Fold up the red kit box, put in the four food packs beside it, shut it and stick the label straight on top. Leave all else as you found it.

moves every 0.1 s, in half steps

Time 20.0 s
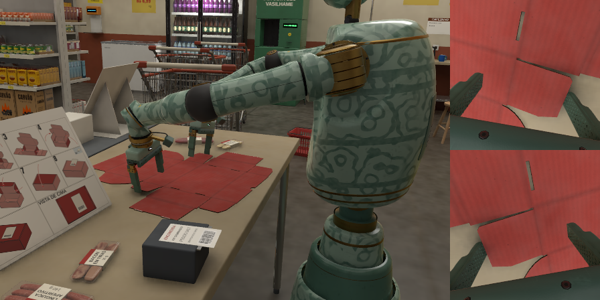C517 R481622618490597479456477413110e550539648 L446620553510597521455523414110e490548493

R484454463 L518454533
R481452453 L525454546505500497500
R475460443 L531462556
R475472447 L529470553
R476476449 L527474549
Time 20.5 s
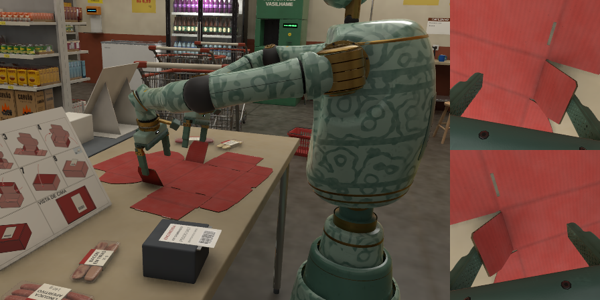C517 R476612608489597478457475413110e547534645 L451610563511597522455525414110e489543494

R478482453 L528482546
R484490468 L519492531
L507496512
hold
hold
hold
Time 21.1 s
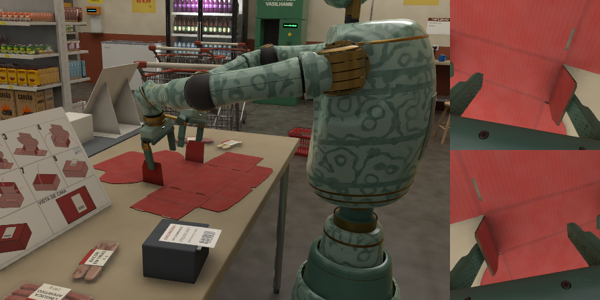C517 R473610603489597477457475414110e544533641 L454608568512597523455526414110e489543498

R500520496500500500460 L501520502500500500460
R498538492500500500460 L504540507500500500460
R493546483500500500460 L511546517500500500460
R487542477500500500470 L515540526500500500470
R488540475 L515540524
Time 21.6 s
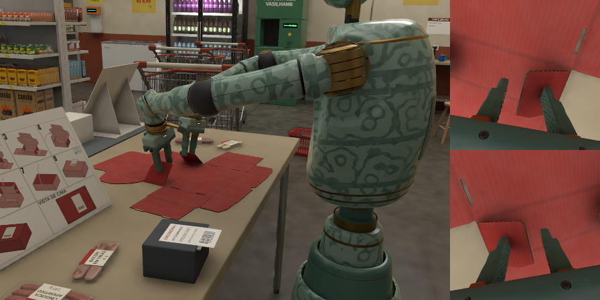C517 R472619600489597477457475413040e542539636 L455617571512597523455526414040e492547503

R491536480e488520470 L512536518
R496522489 L508524510
R501504497 L501504502
R506478511 L494478489498500501500
R513458523504500498500 L487458477495500503500
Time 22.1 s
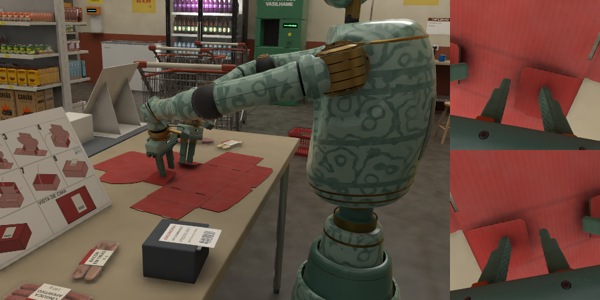C517 R471622598489597477457475413040e540541633 L456620573512597522455525414040e493549505

R519452535511500494500 L482452464489500506500e483462473
R522460540516500491500 L481460458486500508500e485462476
R515476528512500493500 L486478471489500506500
L496492489
hold
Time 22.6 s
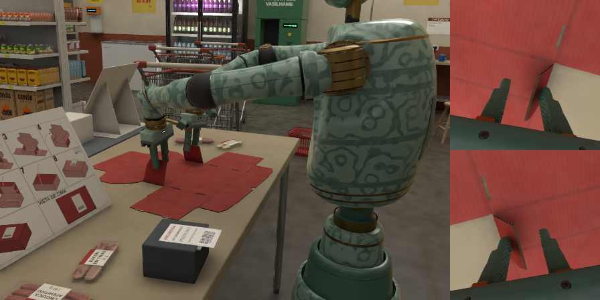C517 R474614605493599486456484412040e542533637 L453612566507599514454516413040e490543501

hold
hold
hold
L501498502
R502498499
L503498501
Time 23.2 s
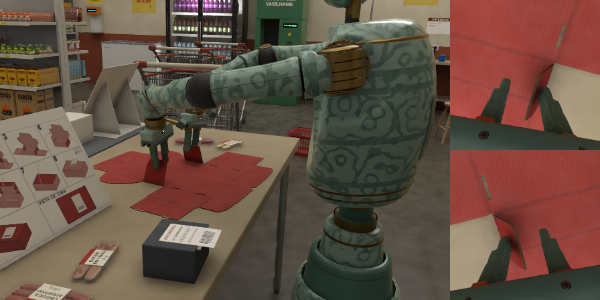C517 R474614605493599486456484412040e542533637 L453612566507599514454516413040e490542501

hold
L502498499498500501500
hold
R518488513505500497540 L500486479495500503540
R550468536512500493540 L501466444488500507540
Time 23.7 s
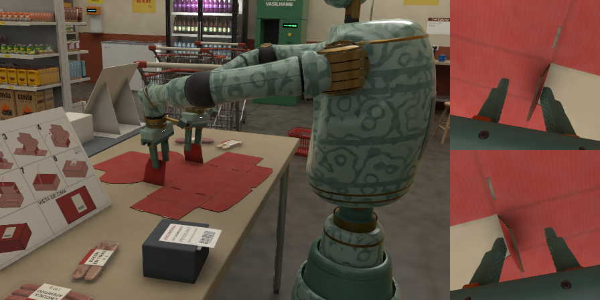C517 R477612607495599488456487411069e542532638 L453610564506599512454513412060e490542500

R579462548517500493540 L511462412484500509540
R601478542514500492520 L528480398485500506525
R610500517510500492500e547462552 L551502401490500503500
R613518485e536472537 L577518416494500501500
R613526460e529484527 L598526430
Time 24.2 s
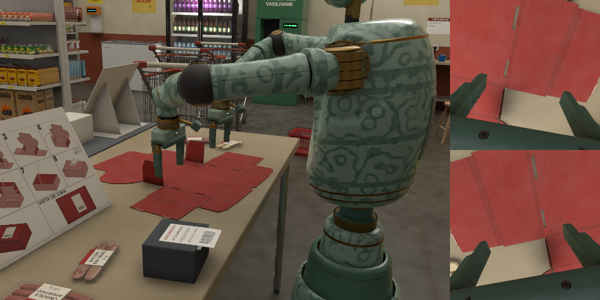C517 R503611611499600498455497411100e553521652 L465609540500600503454502411100e488535475

R613530449e520498519 L608530438
R613532444 L609532442
R612534443 L612536443
R602542448 L602544448
R580558458e500562500 L581558460
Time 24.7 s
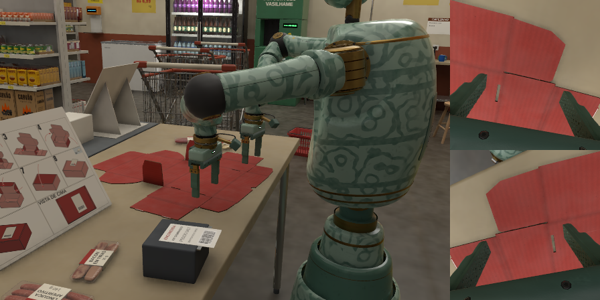C517 R530620598499600498455497411100e556523655 L491619526500600503454502411100e492539458

R552562474e503572501 L553562473
R524548489e502552499 L525548486
R505526497 L507528496
R502514499500500500500
hold
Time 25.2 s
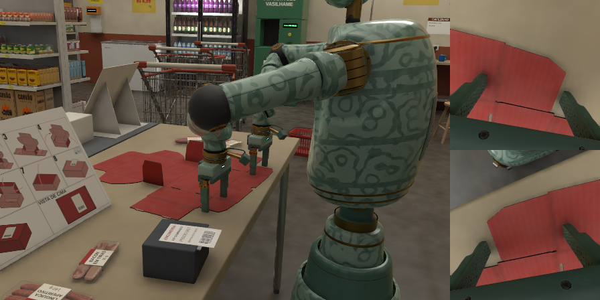C517 R534628596499600499455498411100e555533654 L496626524500600503454503411100e494544456

hold
R502514499499500498496 L502508499497500499496
R502512499
R502512499501500497496 L501508497496500500496
L500508496494500501496
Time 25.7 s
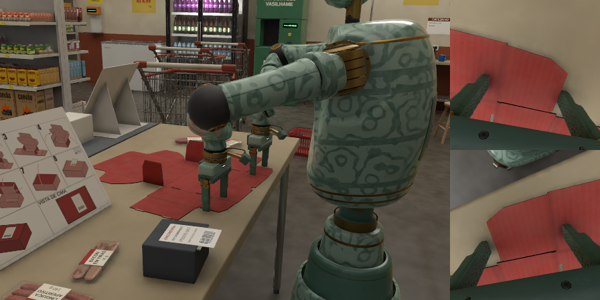C517 R534628595499600498455498411098e555533654 L496626525501600503454503411093e494544456

R503512501504500498496 L497506495494500501496
R503510501
R504510503504498495496 L497506495495500503496
R504510503506498494500 L500506496493500504500
R505510504507500496496 L500506496492500502496
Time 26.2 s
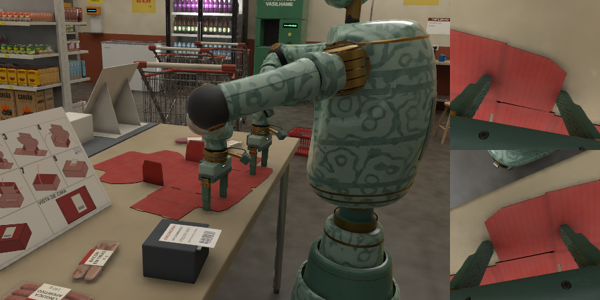C517 R534627595499600499455499411090e554533653 L496626524499600501454501411089e493544457

R505510504505500497500
R504510507504498495496 L499508498496500500496
R504510507504498495500
L499508498496500502496
R504510507505500497496
R504510507505500497496
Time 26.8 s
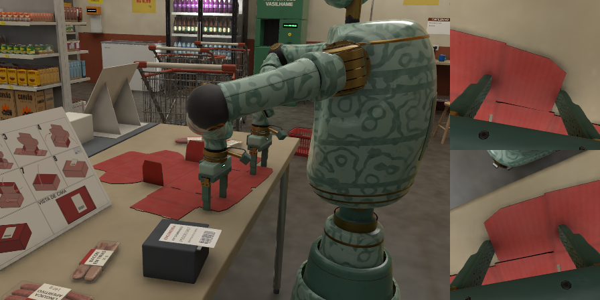C517 R534627595499600499455499411088e554533653 L496626524499600501454500411088e493544457

hold
L499508498496500500505
R504510507506500494500
R504508507508500493505 L499506498492500502500
R504506507514500492500 L500504500487500505505
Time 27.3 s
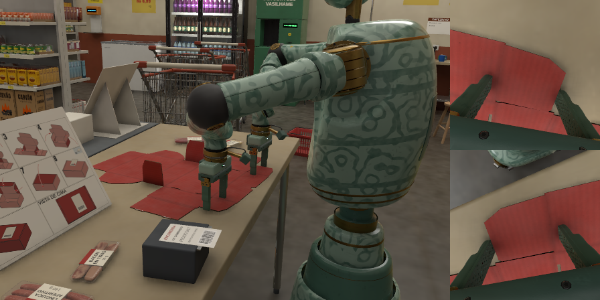C517 R534627595500600500455500411086e554532653 L496626524499600500454499411087e493544458

R503502505521500488505 L500500500481500511500
R502498504526498485500 L500496500475500512500
R504496503530498484500 L501494502471500514500
R503494501532498483505 L502494504471502514505
R503494501532498483500 L502494504471502514500
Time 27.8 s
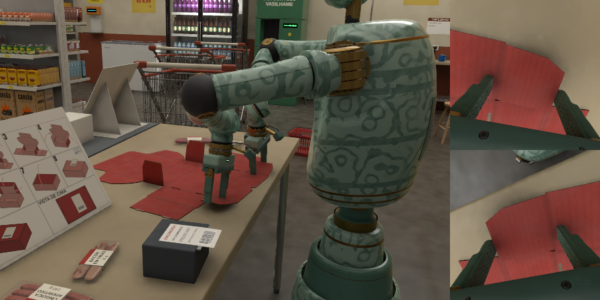C517 R534624595510597520456522413083e543527640 L496623524489597479456477413084e489540471

R503500501521498488505 L502498504481504511505
R502510504500498500500 L500508500500504500500
R503516505483498507505 L499514498518504490505
R503514505478498510500 L500514500524502485500
R502512504482500508505 L501510502518500488505
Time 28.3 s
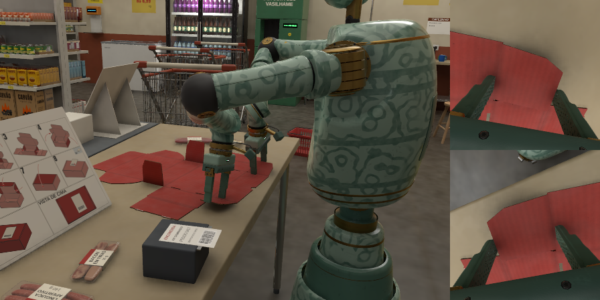C517 R534625595508598517456519412080e545528643 L496624524490598483455480413080e489541468

L502506504511500494500
R499504498497500499505 L503502505504500498505
R499502498
R498502496500500500505 L505502509502500499505
hold
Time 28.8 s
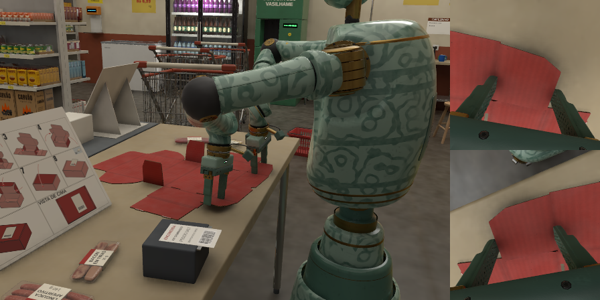C517 R535625596507599514456516412075e547528645 L496624523492599486455484412073e490541465

R497502495498500501505 L505500509504500498505
hold
L506502511504500498505
R497502495498500501505
hold
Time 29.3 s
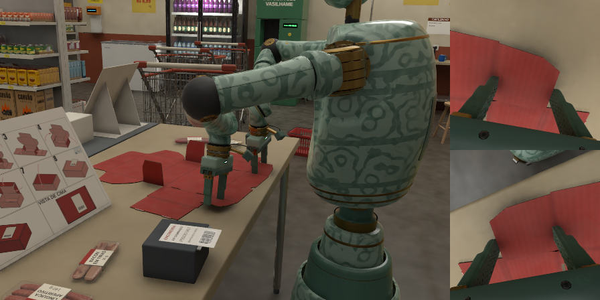C517 R535625596507599514455516412073e547528645 L495624523492599485455483412071e490541465

R497502495498500501537 L506502511504500498539
R495500491489500504500 L507500512512500493500
R493500488476500511500 L507498512525500486500
R493498492472500515500 L504496507530500484500
R497492495470500516500 L502492504532500484500
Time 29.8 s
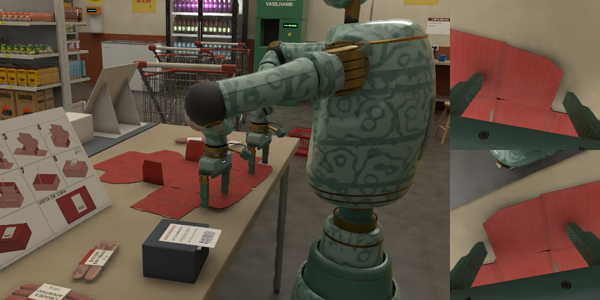C517 R534625594499600498455498411110e553530652 L496623525501600501454502411110e492542458

R498492492468500517500 L506494506532500484500
R496496489469500515500 L506496511531500485500
R490484482475500514500 L508486518525500486500
R486468475484500509500 L511470524516500491500
R484456468491500505500 L517456532509500495500
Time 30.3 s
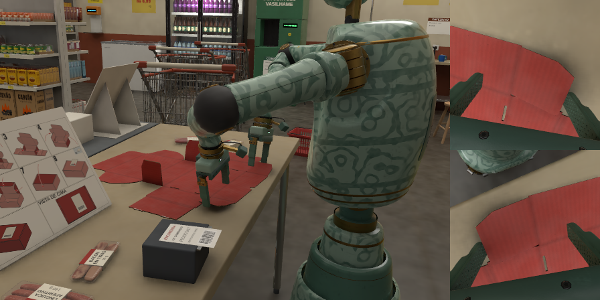C517 R533620592490597480456477413110e565533662 L497619527510597520455523414110e497543448

R480452459 L525452541
R475458447 L531460552
R474468448 L528470551
R475474450 L525472550
R475480450 L527478549e482490542
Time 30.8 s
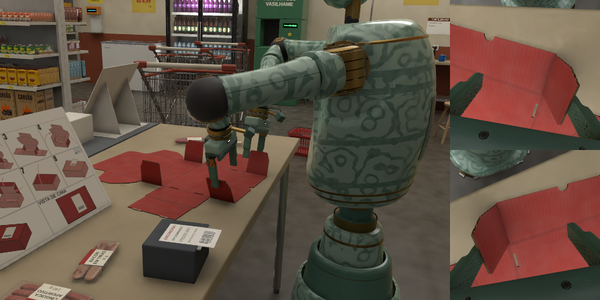C517 R527611580489597478456475414110e556527656 L504609539512597522455525414110e493540455

R482488464 L520488537e487492535
R491494484
hold
R502500499
R502500499
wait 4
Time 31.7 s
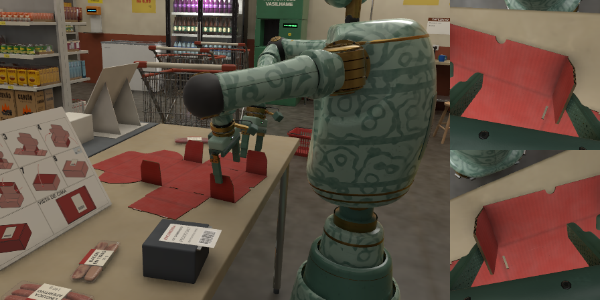C517 R525610577489597477456474414110e553527652 L506608542512597523455526414110e491539460

R501520497500500500460 L503520501500500500460
R498540492500500500460 L506540506500500500460
R490546482500500500460 L510548518500500500460
R485540476498500501470 L515542526
R486538475 L514540525
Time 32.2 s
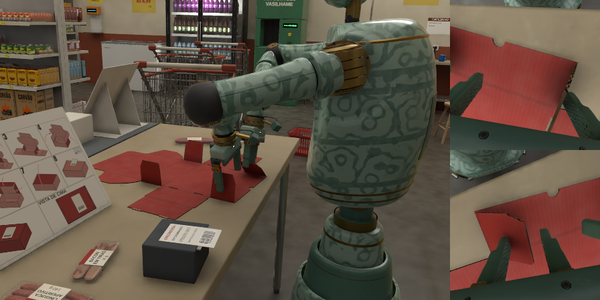C517 R523618573489597477456474414040e550533648 L507617545512597522455525414110e491544464

R492536482 L512536518
R496524489500500500500 L506522511503500501460
R501504497 L502504504503500501470
R506478511502500499500 L495480491500500500500
R513458523505500497500 L490462478496500502500
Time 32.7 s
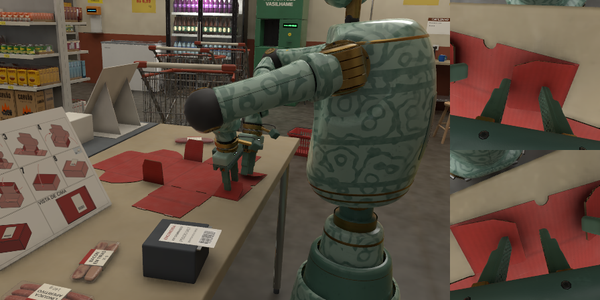C517 R522621572489597477456475414040e549536646 L508620547512597522455525414040e491547466

R522456536513500495500 L482456467489500506500
R535470542520500491500 L473464460484500509500
R564504545526500485500 L446482459476500511500
R584530540532500483500 L423500460471500514500
R562528525523500487500 L443506475480500509500
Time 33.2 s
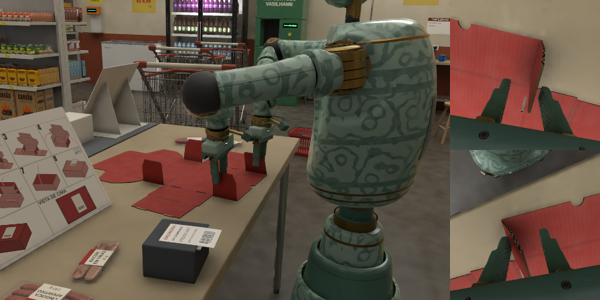C517 R535618582498600495455495411040e548528647 L497614538504600507454508412040e490538465

R526510511 L476502490491500505500
hold
hold
hold
hold
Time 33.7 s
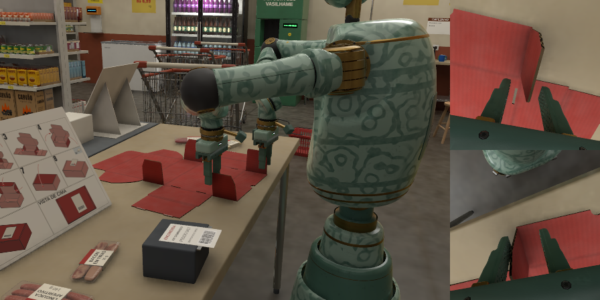C517 R538619583500600500455500411040e547528646 L494614536502600503454504411040e489537466

R502500499
L497500504500500500540
R499500507 L474502528496498502540
R499500514500498500500 L451504559495498503540
R497500520500496500500 L452508586495498503532
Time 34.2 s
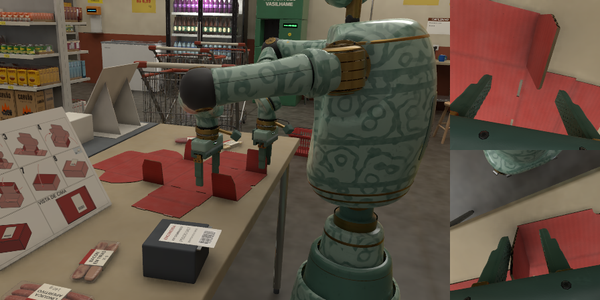C517 R538620584500600500455500410040e548528647 L489615542501600501455501411087e488537473

R496500518 L467514598
R498500513 L482516604
L486518604
L491526583
L494534556
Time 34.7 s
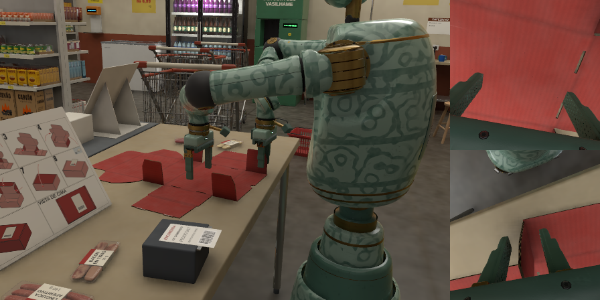C517 R537620587500600500457500410040e550527649 L483620567501600499455500411110e490542499

L498534529
L499530510
L500520500
hold
L502500499501500502500
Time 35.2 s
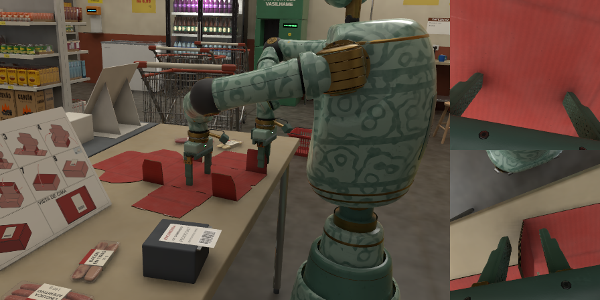C517 R537620587500600500457500410040e550527649 L483626571500600500455500411110e492547503

hold
hold
R500498500500500500460
hold
hold
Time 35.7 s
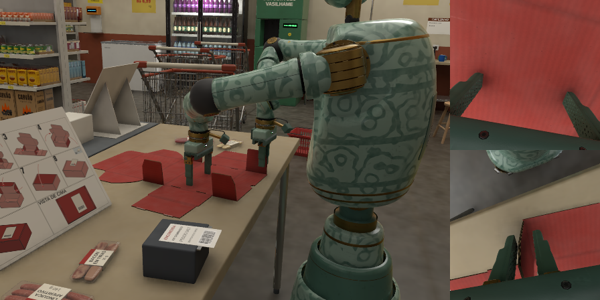C517 R537620587500600500457500410008e550527649 L483626571500600500455500411110e492547503

hold
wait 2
L500508500
R502498499500500500504 L500516500
R500496500
R496492500
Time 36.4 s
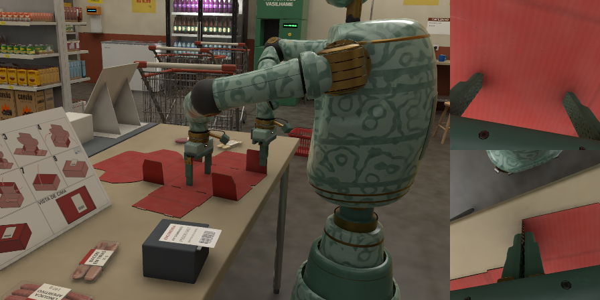C517 R537620587500600500457500410003e550527649 L483626571500600500455500411110e492547503

R487482505502500504500
R478474510506500511500
R468468513507500517500 L502518499
R463470516508500518500
R459472516503500510500
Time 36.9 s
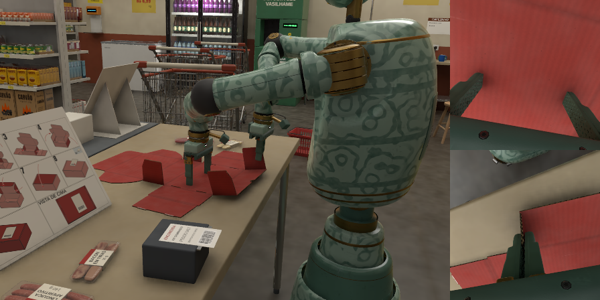C517 R533615590495600504457501410003e550523649 L482626571500600501456500410110e492547503

R455476518496500497500
R455480518487502477500
R455486518479502461500
R455492518474502453500
R457500517473502451500
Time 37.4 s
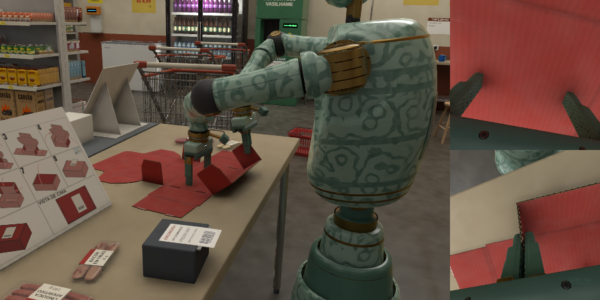C517 R524611594522597491458501409003e551523650 L482626571499600501456500410110e492547503

R457506517478504460500
R458514514484504470500
R458520514491504487500
R460526515
R464530513500504504500
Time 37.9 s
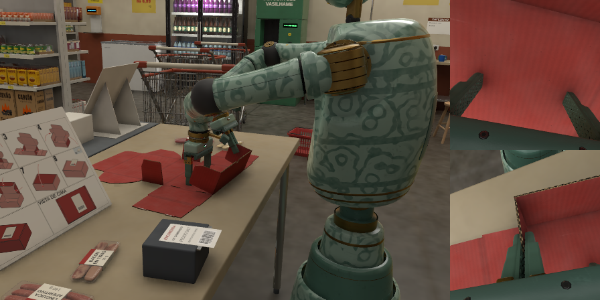C517 R515613599546586479458500409003e545532643 L482626571499600501456500410110e492547503

R469530510503502505500e497528490
R476528506501502506500e501530497
R482526505502504508500e503526501 L505512497
R489518501 L505490497
R495510498 L501468493
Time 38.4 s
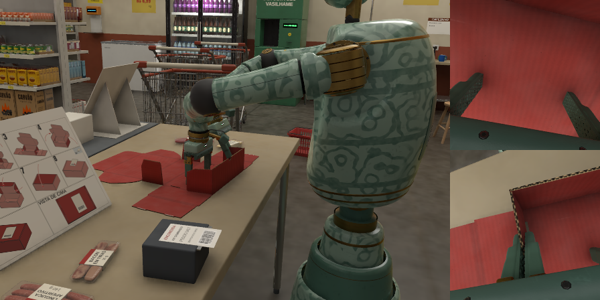C517 R509618601544588480457500410003e544537641 L483625571500600500456500410110e492547503

L474466478
L448484460
L445500441501500502500
L454506429503500505500
L468506429506500511500
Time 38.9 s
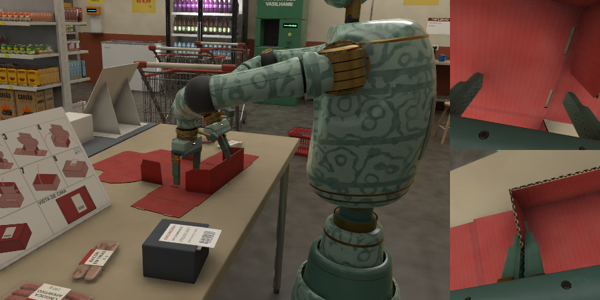C517 R509618601543588480457500410003e544537641 L472622560498600501455500411110e489544492

L480506438507500517500
L495506457511500524500
L509508475514500529500e502498446
L515512485513500527500
L514514492511500519500
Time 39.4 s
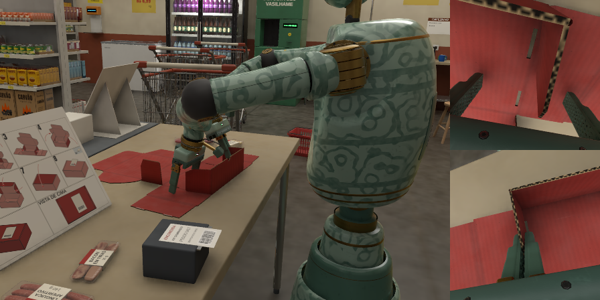C517 R509618601543588480457500410003e544537641 L471624549477597511455500411110e489544476

L510512497506500511500
hold
hold
R500500500500500500500
hold
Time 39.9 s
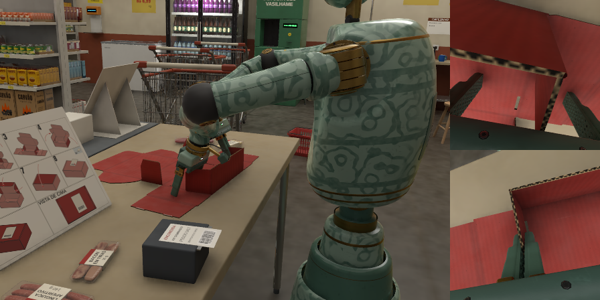C517 R509618601543588480457500410003e544537641 L472625549473595514455500410110e489546474

hold
hold
R502500499500500500540 L498500501500498500500
R496496502500500500540 L495500503
R470480524502502508534
R440466545507500517500
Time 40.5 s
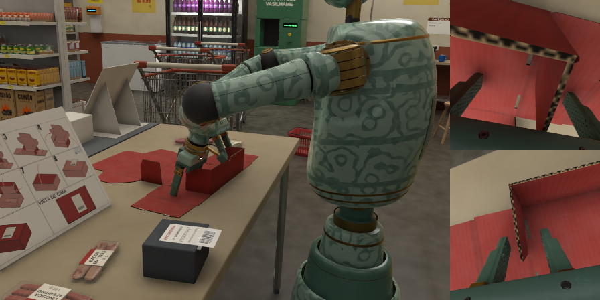C517 R507616602541589480457500410043e544536641 L472625549473595514456500410110e489546475

R422476550518500536500
R417494544527498553500
R417504539528498560500
R414506538525498553500
R418512534516500537500
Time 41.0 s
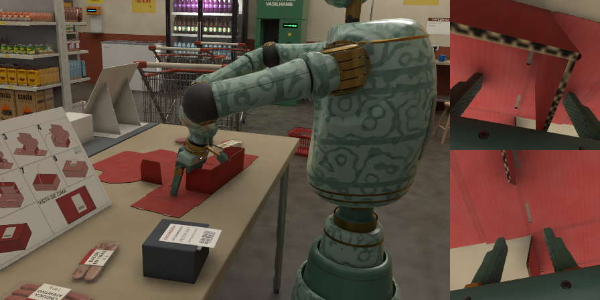C517 R485614614502600499458500409051e545531643 L472625549473595513456500410110e489546475

R422520532509500520500
R423526531506500511500
R429526528
R457518517
hold
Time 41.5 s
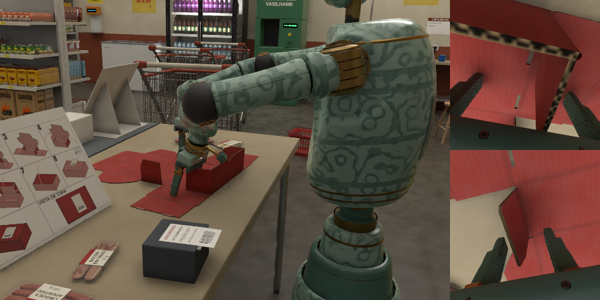C517 R468620621493600504458500409051e539540631 L472625549473595513456500410110e489546475

R498500501
hold
hold
R498500496500500500460
R497500495500500500460
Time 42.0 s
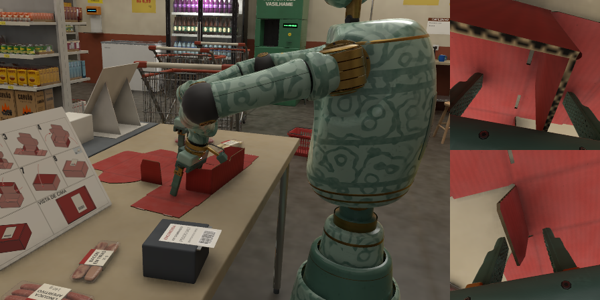C517 R468620621492600504458500409034e539540631 L472625549473595513456500410110e489546475

R499500494500500500467
hold
hold
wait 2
R501500497498500501504 L500506500
L500512500
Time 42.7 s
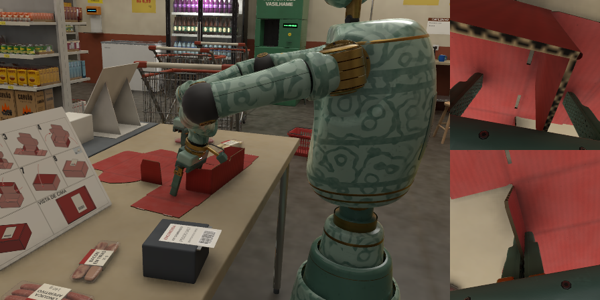C517 R467620620492600504458500409002e539540630 L472625549473595513456500410110e489546475

R503496496 L502516499
R506492494499498498500 L502520499
R513484491495498491500 L502522499
R520476487490500482500
R531472481485498472504
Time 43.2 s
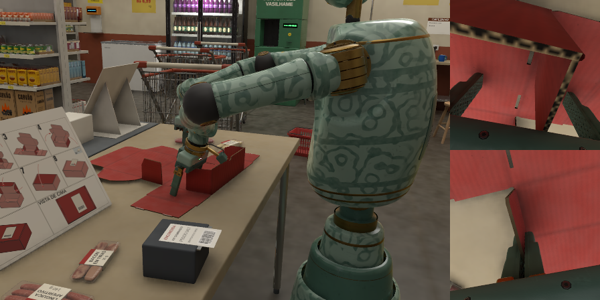C517 R470617620496600503457501410003e539539631 L472625550473595515455501411110e490546474

R537472475482498467500
R538474474e499482503
R537478472495498496500
R537484475508498518500
R533490477514498533500 L498522496498494501500
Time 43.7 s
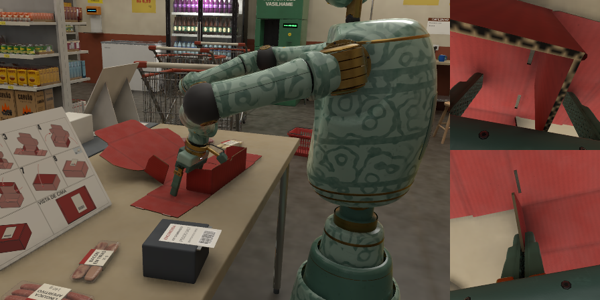C517 R478612616502600501457502410003e542533637 L472625550473595515454501411110e490546474

R531494478518498545500
R533496477522496552500
R537502475522496547500
R538510474517496539500
R538516474509498525500
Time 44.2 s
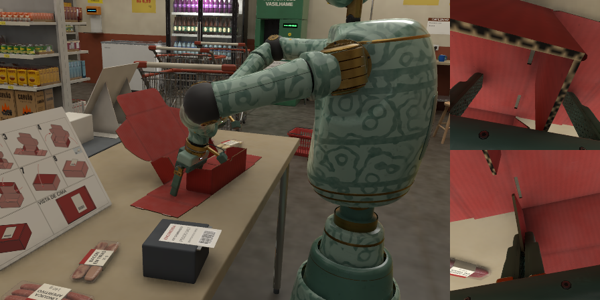C517 R486611612460589521457502410003e550525648 L472625550473595514455500411110e490546475

R538524474499496507500
R535528476495496496500
R528528480495498491500
R521526484
R516524487496496493500 L499518498
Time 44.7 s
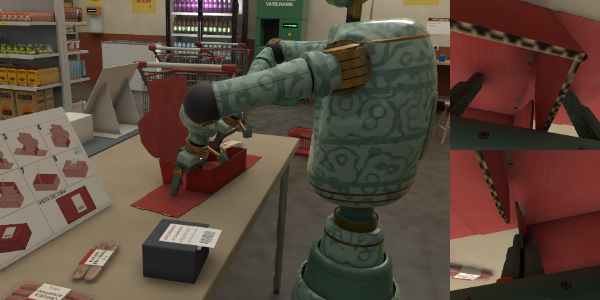C517 R494615609456587522457501410003e550529649 L472625550473595514455500411110e490546475

R510518490494496494500 L499512498
L499504498
L499500498
hold
hold
